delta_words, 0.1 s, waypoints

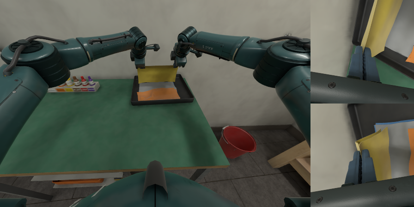R 121 238 618, -4 77 63, 7 63 -77, 2. L -81 238 602, -4 77 64, 5 64 -77, 2. Base. Head 0 41. Camera 398, 0 66 75, 100 0 0

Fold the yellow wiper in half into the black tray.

R right 2 near 1 tipaway 0 close 2 L left 2 up 1 near 1 tipaway 0 close 2 B500499500 E504502
